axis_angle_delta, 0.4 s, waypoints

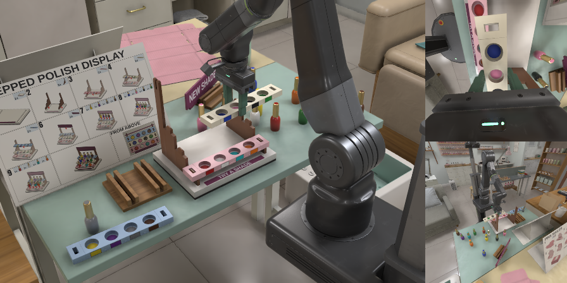R 468 -70 169, 0 0 -100, 100 -5 0, 48. Base. Camera -408 765 921, 62 -53 -58, -67 -74 -3

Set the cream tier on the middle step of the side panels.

position: 0.9 8.0 -2.8; rotation: 0.00 0.06 -1.00 3.5; gripper: 3.9
base: 0.0 0.0 0.0
